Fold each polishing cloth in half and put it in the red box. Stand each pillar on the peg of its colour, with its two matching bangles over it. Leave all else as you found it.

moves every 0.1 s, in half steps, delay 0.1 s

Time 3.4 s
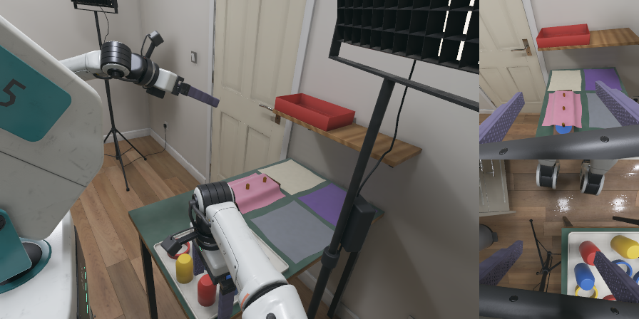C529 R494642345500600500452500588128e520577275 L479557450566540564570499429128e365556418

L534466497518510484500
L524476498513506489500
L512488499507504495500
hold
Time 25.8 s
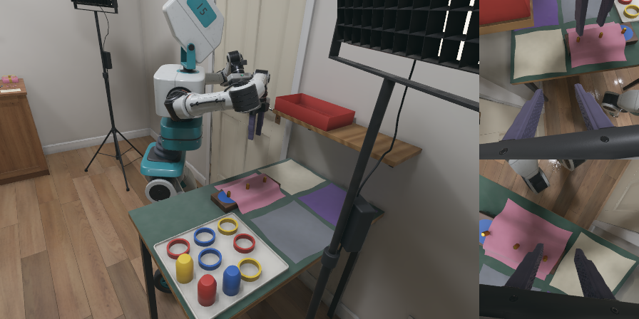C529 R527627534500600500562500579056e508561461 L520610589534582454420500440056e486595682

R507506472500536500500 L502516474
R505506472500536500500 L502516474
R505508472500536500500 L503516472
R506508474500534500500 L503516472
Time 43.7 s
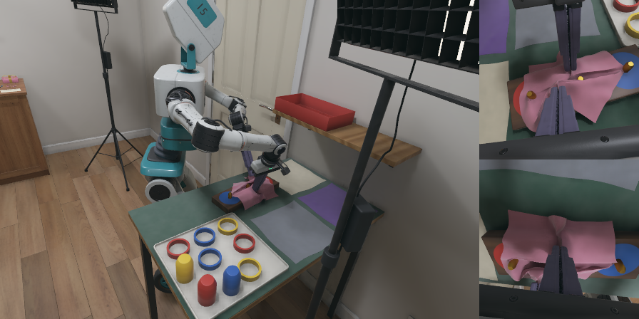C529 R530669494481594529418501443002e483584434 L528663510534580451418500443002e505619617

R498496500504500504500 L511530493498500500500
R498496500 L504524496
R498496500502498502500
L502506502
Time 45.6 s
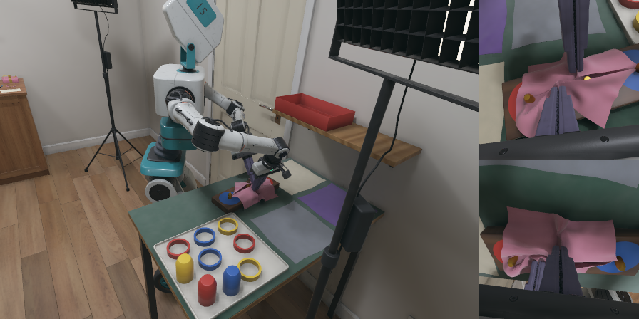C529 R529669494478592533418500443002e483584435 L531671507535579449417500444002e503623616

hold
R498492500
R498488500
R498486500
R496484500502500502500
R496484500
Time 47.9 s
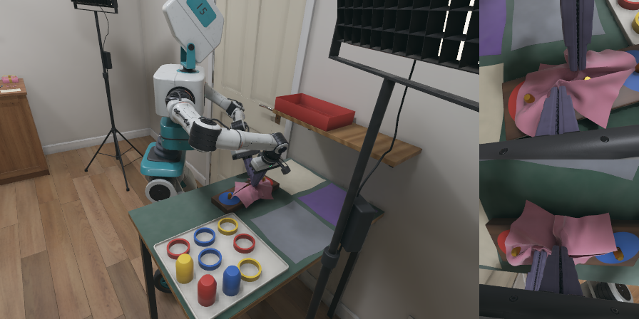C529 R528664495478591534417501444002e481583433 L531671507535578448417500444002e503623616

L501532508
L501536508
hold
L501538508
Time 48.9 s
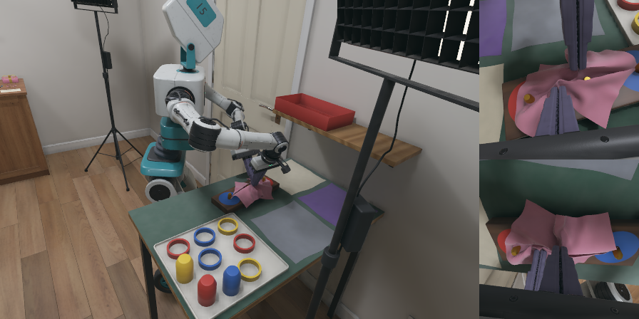C529 R528663495478592533417501444002e481583433 L531671506535577447417500444002e503623616

R498486500502498504500
hold
hold
R498484498
R498480498
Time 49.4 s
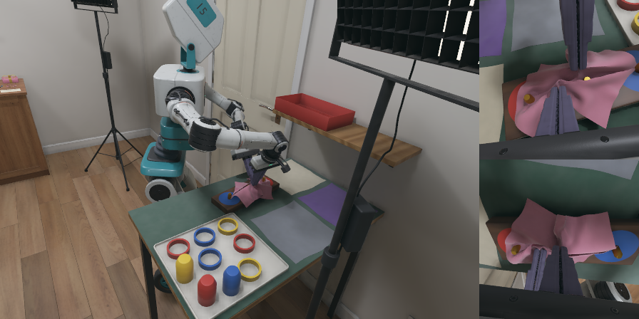C529 R527663495478592533417501443002e481583433 L531671506535577447417500444002e503624617

R498478500
R496476500
hold
L501540510
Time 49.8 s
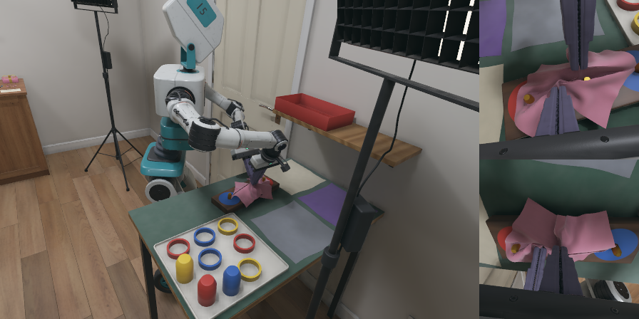C529 R526662495477592533418500443002e480583433 L531671506535577447417500444002e503624617

hold
hold
hold
hold
hold
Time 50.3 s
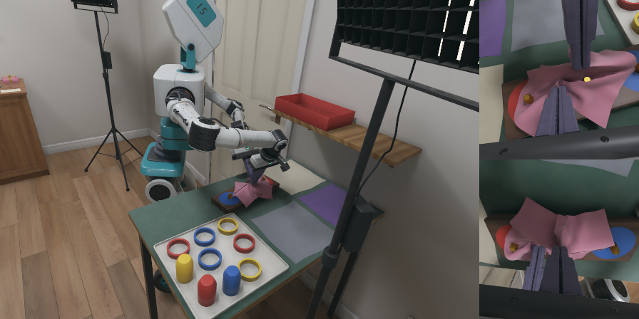C529 R526661495477592533418500443002e480583433 L531671506536577447417500444002e503623616

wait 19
L501544510
L501548510
L499550512
hold
hold
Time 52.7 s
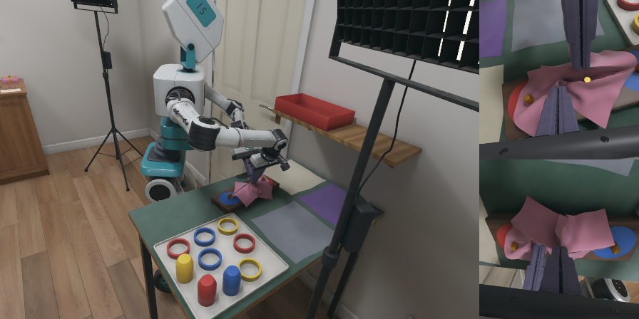C529 R526661495477592533418500443002e480583433 L531671506536577447417500444002e503624617

R504484498 L499552512
R504480498
R502478500
R502480500
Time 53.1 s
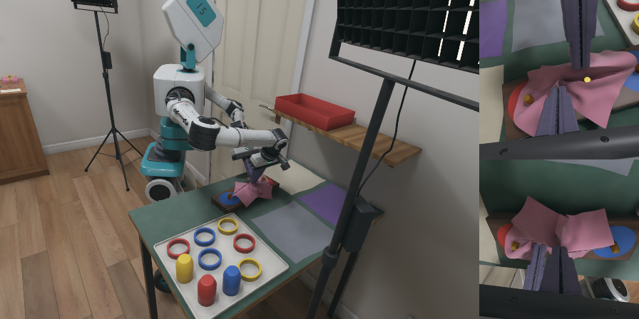C529 R526660495477592533418500443002e480583433 L531671506536577447417501444002e503624617

hold
R504474496
hold
L499554512
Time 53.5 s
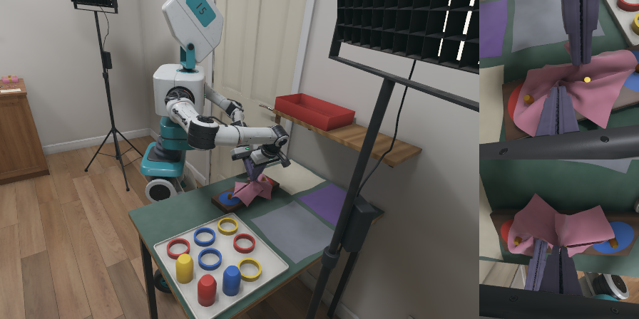C529 R526656495477591534418500443002e480582433 L531671506536576447417500444002e502624617

R504498496
R504496496
R504494496
R502490498
R502488498
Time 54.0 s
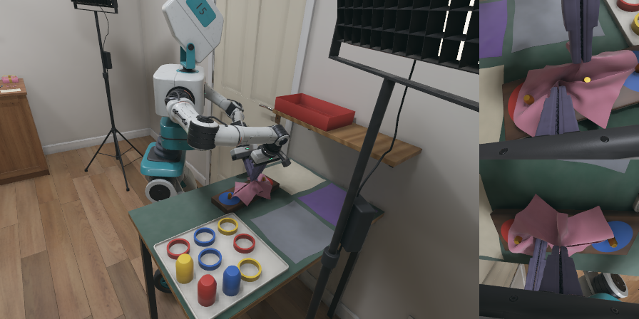C529 R526656495477591534418500443002e480582433 L531671506536576447417501444002e502624617

R504486498
hold
L499554512
hold
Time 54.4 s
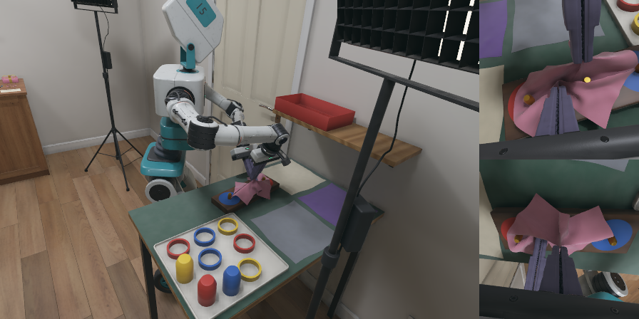C529 R526656496476591534418500443002e480582433 L531671506536576447417500444002e502624617

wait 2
R504486496
R504484498
R504482498
R506480499
R506480499
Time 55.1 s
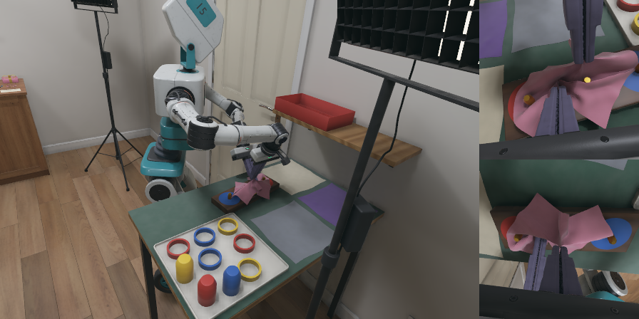C529 R525655496476591533418500443002e479582433 L531671506536576447417500444002e503624617

hold
hold
hold
R508478497
R506476499
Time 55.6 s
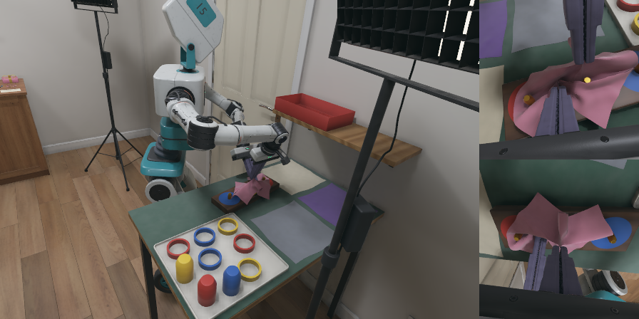C529 R525655496476591533418499443002e479582433 L531671506536576447417500444002e503624617

R506474499
R508472499
hold
hold
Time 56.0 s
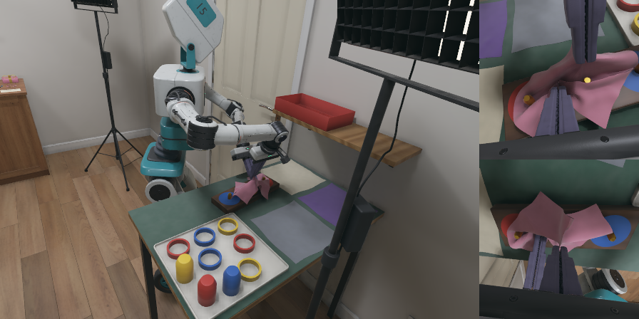C529 R525654496476591533418499443002e479582433 L531671506536576447417500444002e503624617

R508478497
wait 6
R513482495
R515488493
R517496492
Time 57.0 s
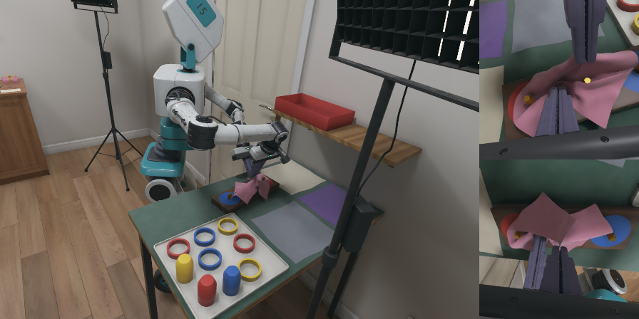C529 R525654496476591534418499443002e479582433 L531671506536576447417500444002e502624617

R521502490500500498500
R521508490
R519514490
R521516490
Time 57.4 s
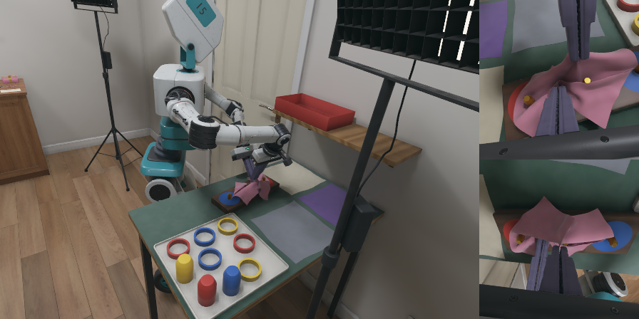C529 R528656495476591534418500443002e481582433 L531671506537576447417501444002e502624617

R521520492500500498500
R520520496
R522520498
R524518500
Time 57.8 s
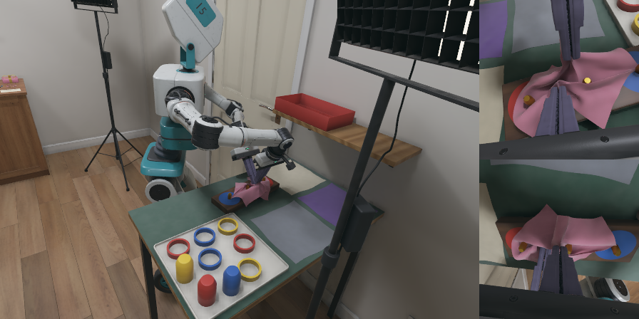C529 R531659494477591534418501443002e483582435 L531671506537576447417501444002e502624617

R524518504
R524518506
R526516506e519498512
R524512506e515498509
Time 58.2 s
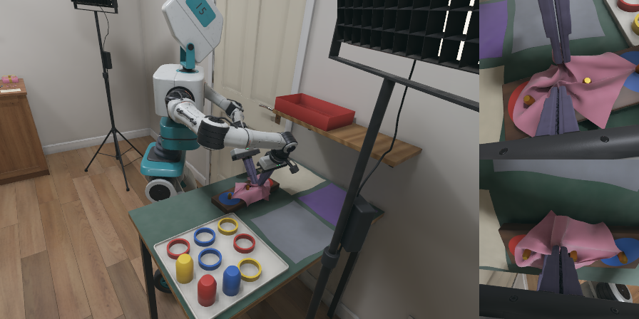C529 R535663495476591533418499443002e487583437 L531671506537576447417501444002e502624617

R522506506e508500505
Re504500502
hold
R514500503
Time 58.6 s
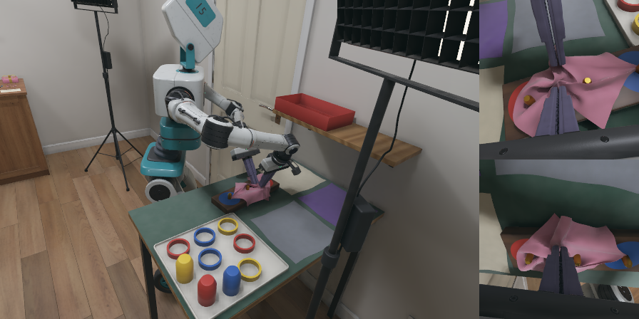C529 R536665495475591533418499443002e490583439 L531671506537576447417501444002e502624617

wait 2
R516500503
R520500506
R521500508
R521500508
R520500506
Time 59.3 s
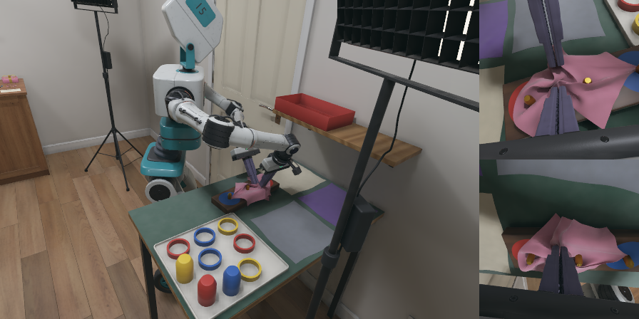C529 R537665496475591533418498443003e491583439 L531671506537576447417501444002e502624617

R518500504503502494500
hold
hold
hold
R520500506
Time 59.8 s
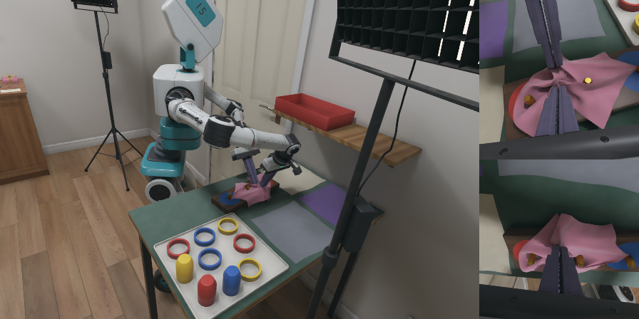C529 R538665496475591533418498443003e492583440 L531671506537576447417501444002e502624617

R521500508
R523500510
R523498508
hold
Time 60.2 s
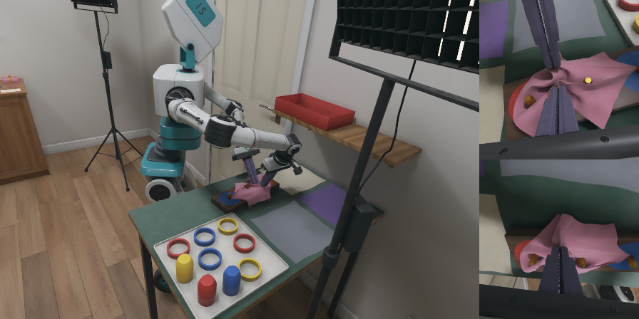C529 R538665497475591533418498443003e493583440 L531671506537576447417501444002e502624617

R518500506
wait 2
R520498506
R523498508
R525500510
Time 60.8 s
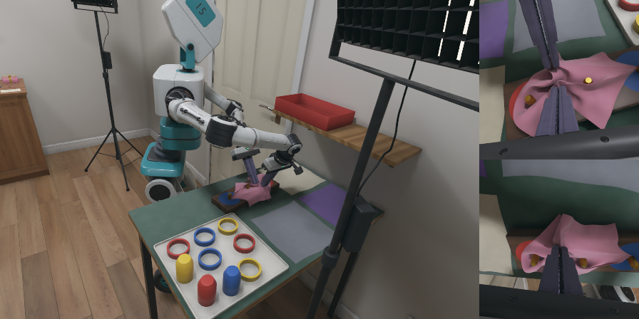C529 R539665497475591533418498443002e493583441 L532671506537576447417501444002e503624617

R523500510
hold
hold
hold
R523498508
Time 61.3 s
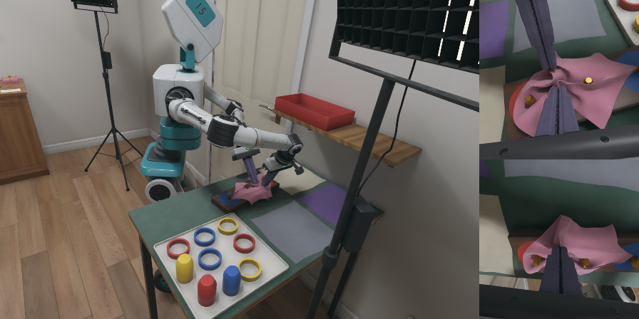C529 R540665498474591533418497443002e494583442 L532671506537576447417501444002e503624617

R527498511
R527498513
R529498513
hold
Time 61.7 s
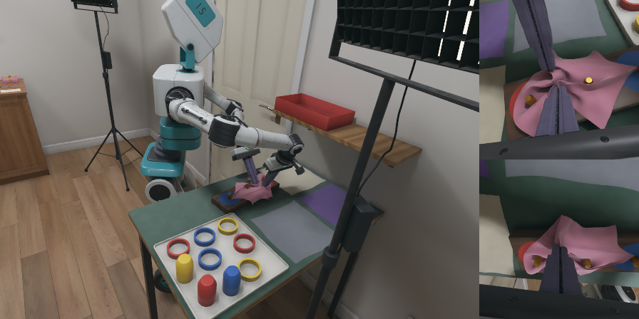C529 R540666499474591532418497443002e495583442 L532671506537576447417502444002e503624617

hold
hold
R527496511
R529496515
R531498517
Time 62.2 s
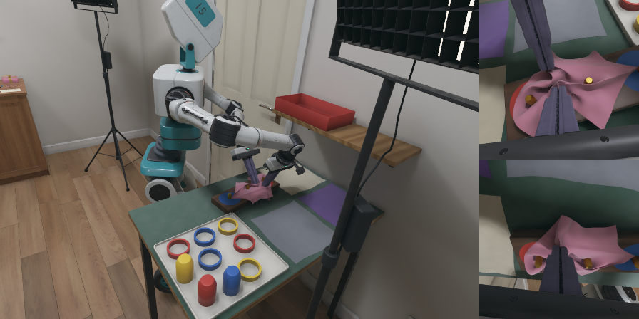C529 R541666499474591532418497443002e496583443 L532671506537576447417502444002e503624617

R521500512
R518502504
hold
hold
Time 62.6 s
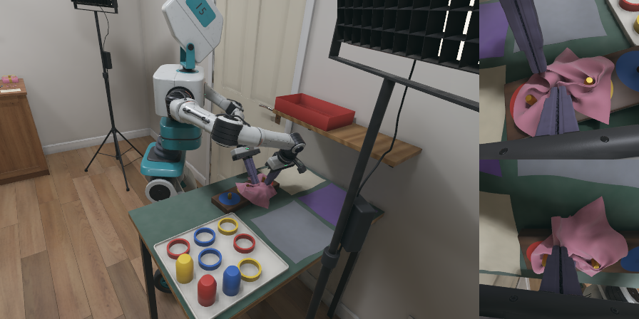C529 R543666501475591533418499443001e497583444 L532671506537576447417501444002e503624617

hold
R518502504
R520502506
R521502508
R523502508
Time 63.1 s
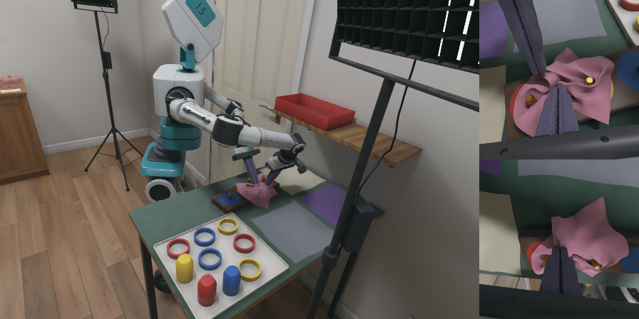C529 R543666502475591533418498443001e498583444 L532671506538576447417502444002e503624617

R524500506
hold
hold
hold
R524498504
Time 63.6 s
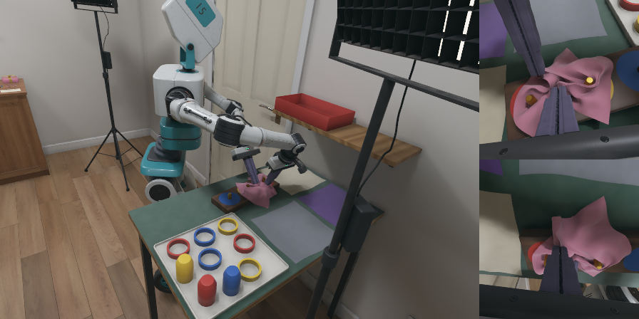C529 R544666503474591533418498443001e499584445 L532671506538576447418502444002e503624617

R527500509
R529500509
R531498509
hold
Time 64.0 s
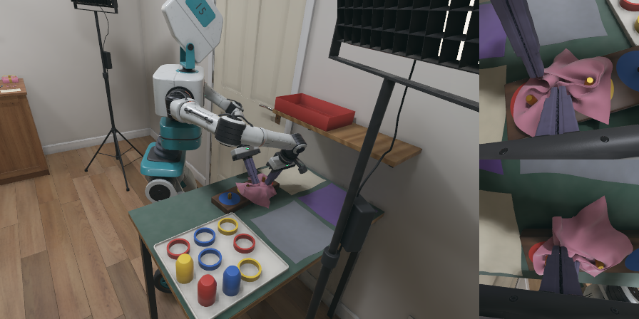C529 R544667504473591533418497442001e500584446 L532671506538576447418502443002e503624617

R529496507
hold
R530496505
hold
R531496507
R535496509
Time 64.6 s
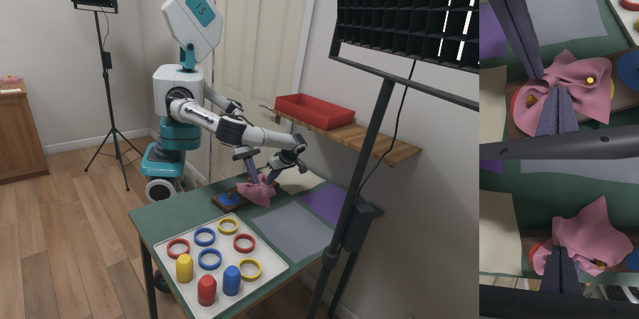C529 R544667504473591533418496442001e501584447 L532671507538576447418502443002e503624617

R537496510
R539496510
hold
hold
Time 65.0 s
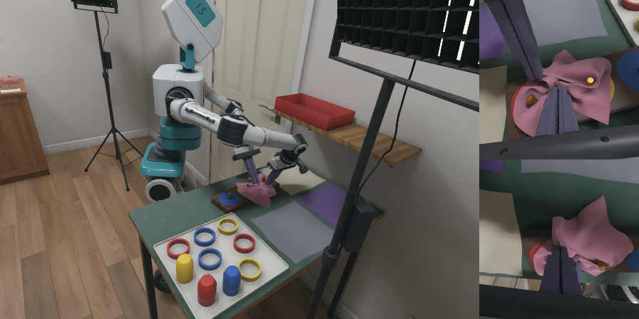C529 R545668505472590532418496442001e502584448 L532671507538576448418502443002e503624617

hold
hold
hold
R524500506
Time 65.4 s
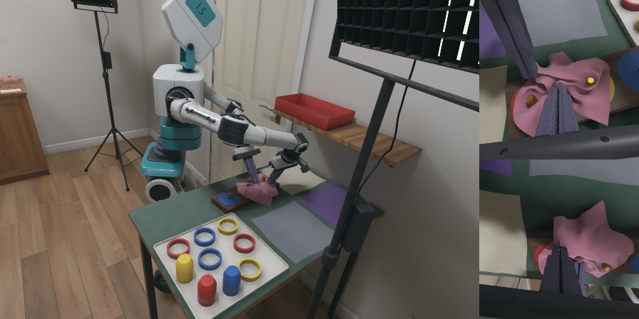C529 R547667505474591533418498443001e502584448 L532671507538576447418502443002e503624617

R526500506
R522502506
R512504503
hold
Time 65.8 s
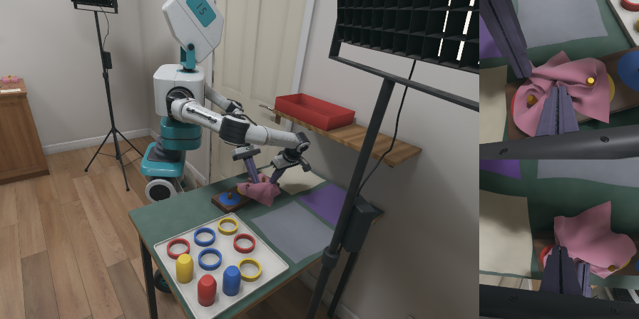C529 R549667506476591534418500443001e503584449 L532671507538576447418502443002e503624617

hold
hold
R512504501
R514504503
R514504505
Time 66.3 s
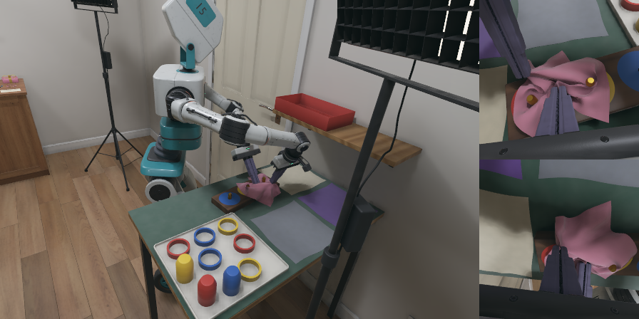C529 R550667507476591534418500443001e503584449 L532671507538576447418502443002e503624617

R512504503
R508506501
hold
R506504499
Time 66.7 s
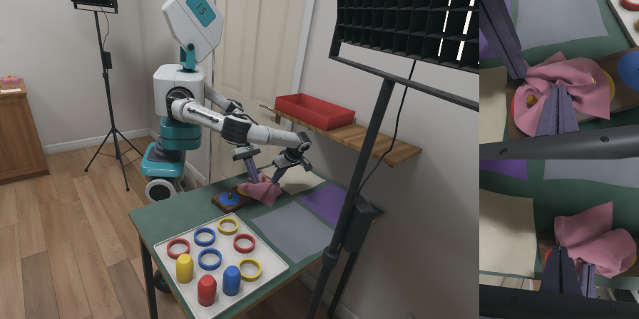C529 R551667508477591534418500443001e504584450 L532671507538576447418502443002e503624617

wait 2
R508504501
R510504503e505492507
R512504503
R514504503
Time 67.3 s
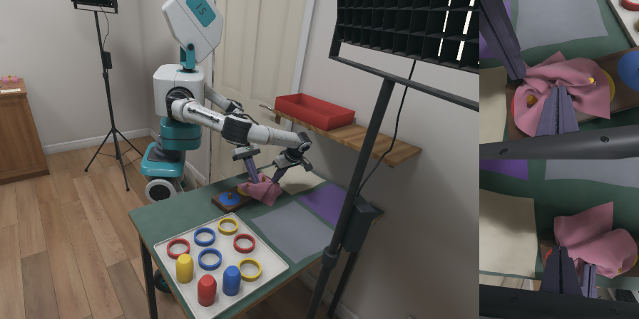C529 R552667508477591534418500443001e505584451 L532671507538576447418502443002e503624617

hold
hold
hold
R510504501
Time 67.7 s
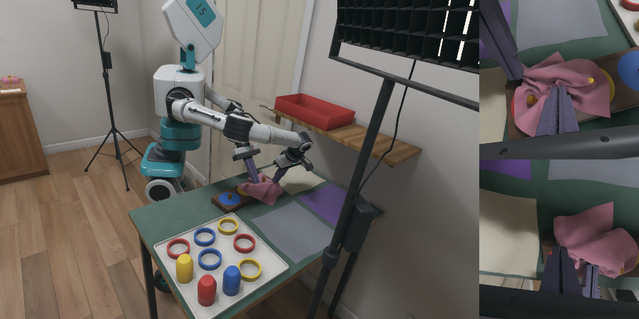C529 R553667509476591534418500443001e506583452 L532671507538576447418502443002e503624617

R512504503
R514504503
R514504503
hold
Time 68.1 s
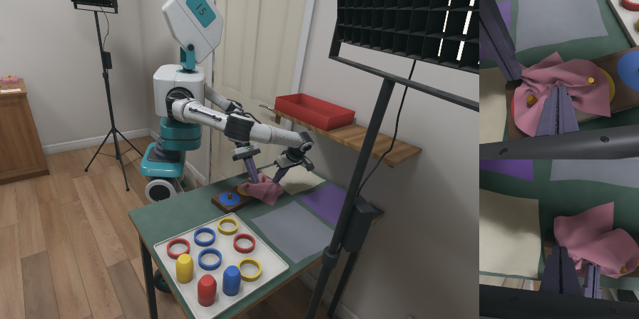C529 R554667510476591534418500443002e507584453 L532671507538576448418502443002e503624617

hold
hold
R512504501
R514504503
R516504505
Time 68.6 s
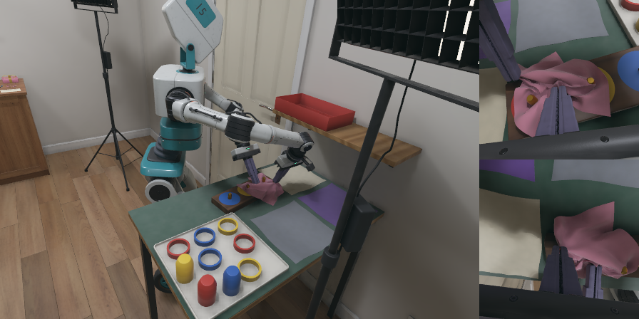C529 R554668510476591534418499443002e507584454 L532671507538576448418502443002e503624617

R516504505
R514502503
hold
hold
hold
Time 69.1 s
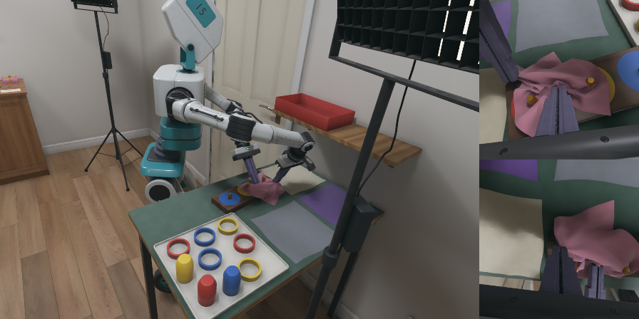C529 R555668511476591533418499443002e508584455 L532671507538576448418502443002e503624617

R516502503
R518504504
R520504506
R520502506
R518502504
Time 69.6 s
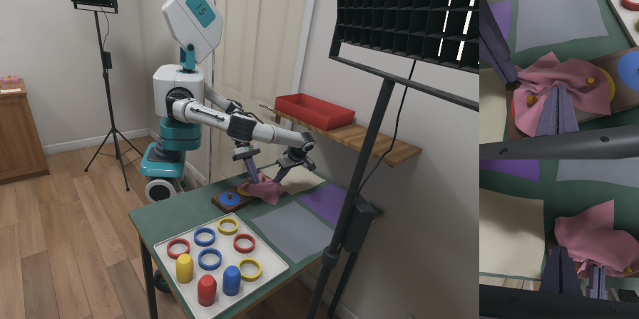C529 R555668511475591533418499443002e509584456 L532671507538576448418502443002e503624617

hold
hold
R518502504
R522502506
R523502508
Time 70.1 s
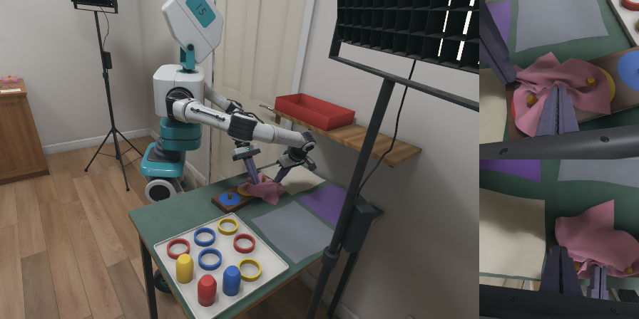C529 R556668512475591533418498443002e509584457 L532671507538576448418502443002e503624617

R523502508
hold
hold
hold
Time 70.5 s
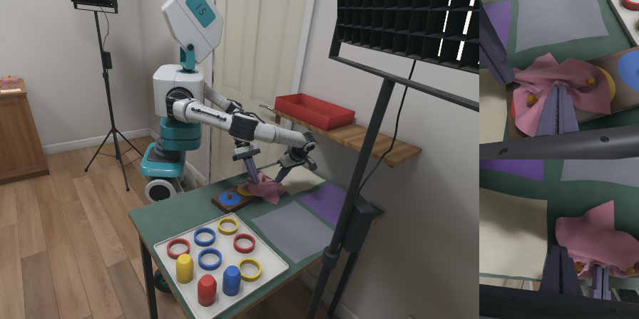C529 R557668512474591533418498443002e510585458 L533671507539576448418503443002e503624617

R522500504
R524500506505502490500
R527500509505502488500
R529498509507502487500
R529498511507502487500
hold
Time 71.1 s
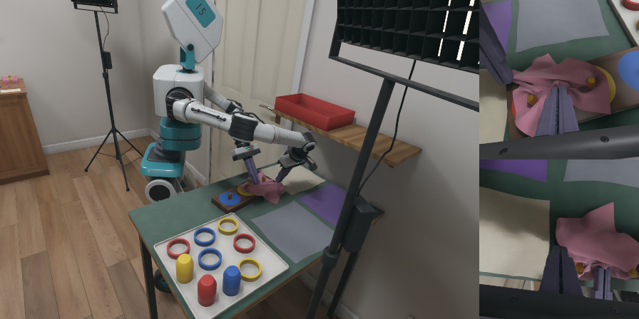C529 R557669513476591534418500442002e510585457 L533671507539576448418503443002e503624617

R528498507
hold
hold
R529498509505502488500
R533498511507502485500
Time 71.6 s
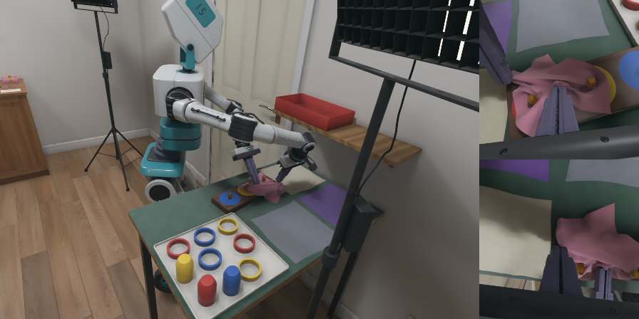C529 R558669513477591535418502442002e510585457 L533671507539576448418503443002e503624617

R535496513509502485500
R537496514509504485500
hold
hold
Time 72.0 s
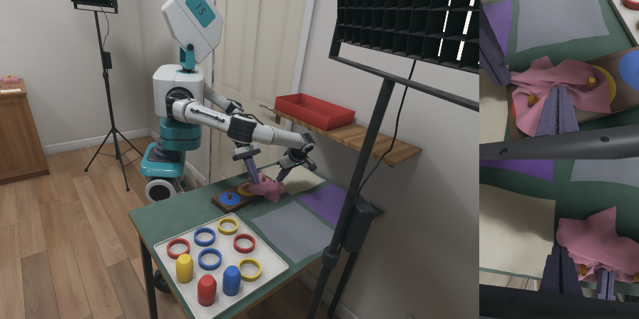C529 R558669514480590537418505442002e509586456 L533671507539576448418503443002e503624617

hold
R537496512507502485500
R541494514508502483500
R543494516510504483500
R545494516510504481500
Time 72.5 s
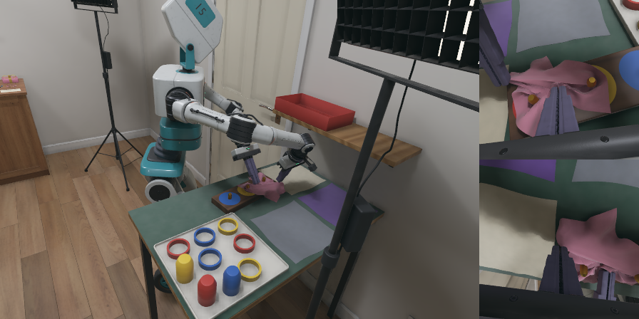C529 R559669515481590538419507442002e509586456 L533671507539576448418503443002e503624617

hold
R543492514
R504524502
R500502498500500500500 B500500500
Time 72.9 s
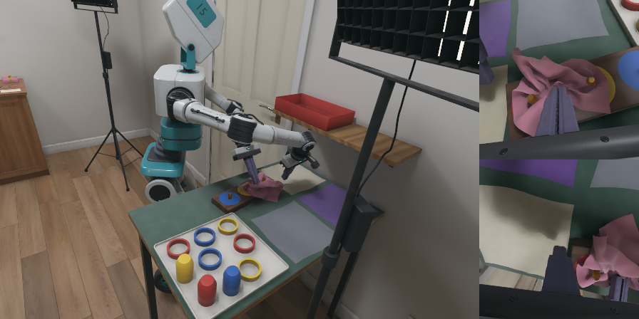C529 R565667517488590542419516443000e509586456 L533671507538576447418502443002e503624617

hold
R504496496
hold
hold
